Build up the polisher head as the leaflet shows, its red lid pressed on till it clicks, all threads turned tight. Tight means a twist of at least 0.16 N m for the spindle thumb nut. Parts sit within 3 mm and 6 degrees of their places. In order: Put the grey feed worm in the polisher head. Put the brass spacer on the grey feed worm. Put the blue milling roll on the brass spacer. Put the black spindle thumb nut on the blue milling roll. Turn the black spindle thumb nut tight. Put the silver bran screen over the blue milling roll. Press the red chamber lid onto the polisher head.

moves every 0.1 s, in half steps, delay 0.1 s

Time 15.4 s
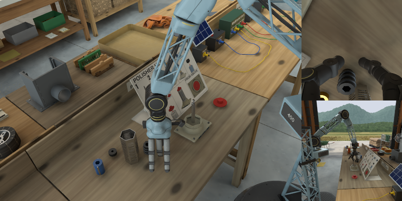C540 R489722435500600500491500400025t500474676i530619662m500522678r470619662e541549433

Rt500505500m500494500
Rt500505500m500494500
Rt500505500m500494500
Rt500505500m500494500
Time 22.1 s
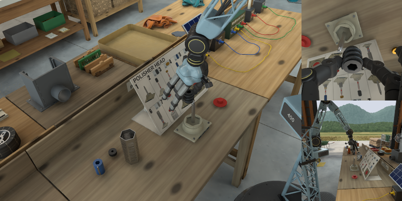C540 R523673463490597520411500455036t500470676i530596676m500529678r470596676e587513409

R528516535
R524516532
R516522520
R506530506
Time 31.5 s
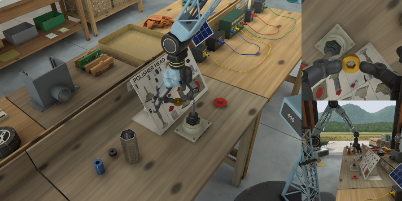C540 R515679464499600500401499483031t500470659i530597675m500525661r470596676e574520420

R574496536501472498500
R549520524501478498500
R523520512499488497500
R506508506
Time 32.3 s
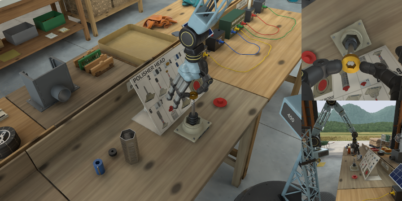C540 R527681470500600500405500467031t500470659i530595676m500525661r470595676e579519425

hold
R500498500
hold
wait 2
R501510498
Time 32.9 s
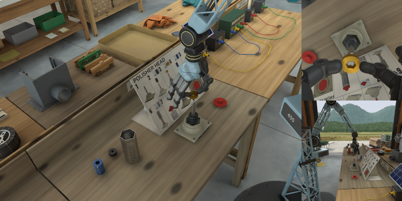C540 R527681470500600500405500467031t500470659i530595676m500525661r470595676e579518425

R502522497500498500500
R501530498
R501532498
R501532498
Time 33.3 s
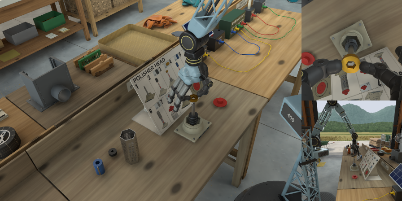C540 R527687469500600500406500467031t500470659i530595676m500525661r470595676e575521427

R500528500e477514506
R502526501
R500526500
R500538500
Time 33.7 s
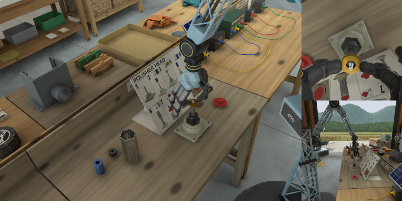C540 R527693469500600500406500467031t500470659i530595676m500525661r470595676e570524429

R500554500
R501556498
R501548498t500507497m500490496
R501532498t500502499m500496499
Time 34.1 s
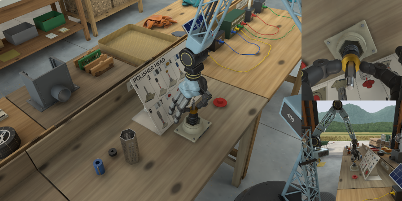C540 R527704469500600500406500467031t500470659i530595676m500525661r470595676e563531435

R500520500t500499500m500501500
hold
Rt500498500m500502500
hold
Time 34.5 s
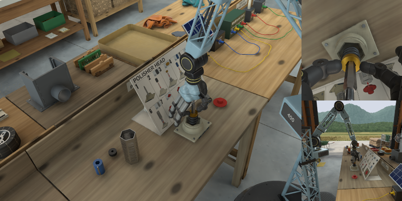C540 R527707469500600500406500467033t500469659i530595676m500526661r470595676e561532437

R500500500t500496500i500512494m500505500r500512494
Rt500494499i500517491m500508499r500519490
Rt500492503i500519488m500509501r500518489
Rt500495502i500515489r500512491
R500502500i500512490r500507495
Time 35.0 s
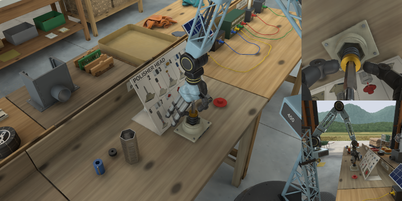C540 R527707469500600500406500467048t500463660i530613666m500534661r470613667e561532437

Ri500509493
hold
Rr500505496
Rr500505496
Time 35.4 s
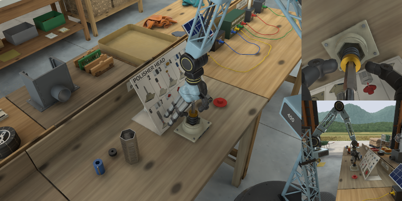C540 R527707469500600500406500467051t500461660i530625657m500536662r470617663e561532437

Rt500498502m500503503
Rt500487511m500514511r500503497
Rt500467517m500533516r500503497
Rt500457514m500542513r500504496
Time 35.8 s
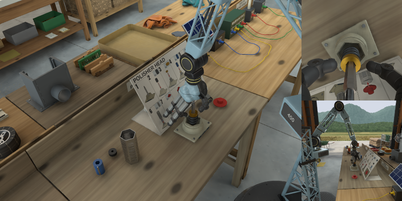C540 R527707469500600500406500467069t500454668i530625657m500546670r470620661e561532437

Rt500464506m500536505
Rt500480500m500520500
Rt500489497m500509498r500503497
Rt500494498m500503499
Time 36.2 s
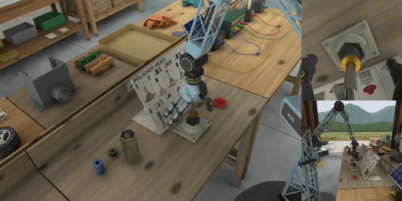C540 R527707469500600500406500467152t500412678i530625657m500589679r470620661e561532437

hold
R498480499t500501499m500497500r500505495
R498446499t500506500m500493500
R493416493t500509500m500491500
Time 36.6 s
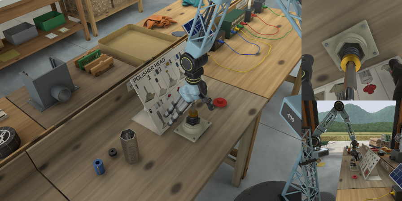C540 R527704469500600500406500467152t500410676i530624657m500588678r470619662e565529434

R480400482t500510500m500490500
R461404468t500510499m500490499
R441420452t500508499m500490499
R425444439t500506500m500490500
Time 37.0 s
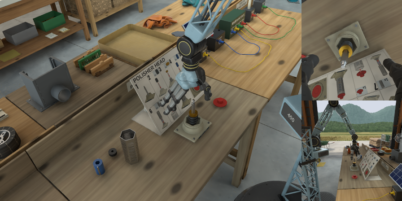C540 R521684464500600500406500467129t500422676i530624657m500574678r470619662e575520421

R413468432t500506500m500490500
R408488428t500507500m500489500
R408500428t500508499m500489500e455520459
R407502430t500508499m500489500
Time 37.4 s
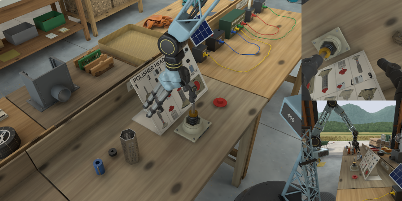C540 R502677449500600500406500467108t500430676i530624657m500561678r470619662e568522412

R403502432t500508500m500489500
R401504440t500508500m500489500
R399504446t500509500m500489500
R395504449t500510500m500489500
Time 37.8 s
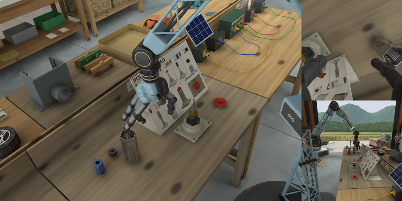C540 R481678435501600500406501467086t500439676i530624657m500548678r470619662e557530405

R393502455t500510500m500495500
R391504458t500509500m500495500
R390504464t500509500
R389508469t500510500
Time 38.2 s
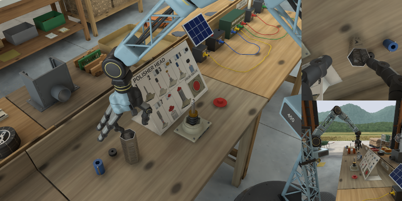C540 R457679425501600500406501467067t500449676i530624657m500540678r470619662e544541401

R390516471t500501500m500497500
R396534473t500504499i500497502m500491498r500504497
R404556476t500502500i500500499m500501500r500506495e435588486
R422578480t500505500i500501499m500503501
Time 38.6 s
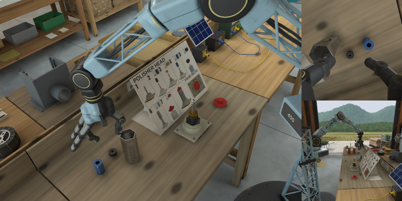C540 R434684419501600500406501467055t500455676i530622659m500534677r470621661e529559399

R447598487501500503500t500503500i500502499m500500501r500502498
R470598495t500505499i500497503m500491498r500497502
R487584498t500502500i500500501m500501500r500501499
R497556501r500504496
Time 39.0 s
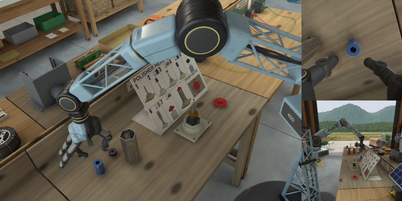C540 R423704416501600500406501467049t500459675i530623658m500532677r470620661e519576399

R502526501r500503497
Rr500505496
Rr500503497
Rr500505496
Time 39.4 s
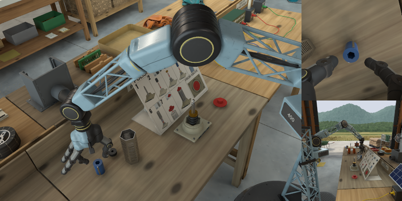C540 R423709416500600500406500467054t500460676i530623658m500537678r470621660e519577399

R503510499t500503500m500496500
R502532497t500505500m500495500
R502546497m500495500
R501544498t500505500m500495500
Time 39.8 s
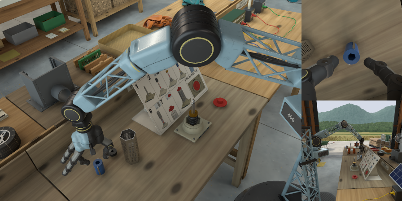C540 R423713416500600500406500467048t500463676i530623658m500534678r470624657e517580399

R503530499t500505500m500495500
R501514498t500505500m500495500
Rt500505500m500495500
Rt500501500m500499500
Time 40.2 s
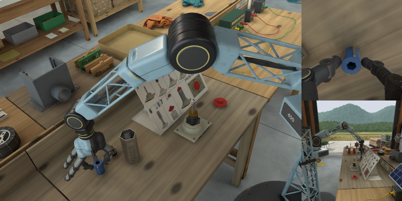C540 R423719415500600500406500467038t500468676i530623658m500529678r470625657e516583399

Rt500509498i500499500m500486496r500497502
Rt500517494i500496503m500473489r500494505
Rt500524491i500493506m500465484r500493506
Ri500494505m500466485r500492506
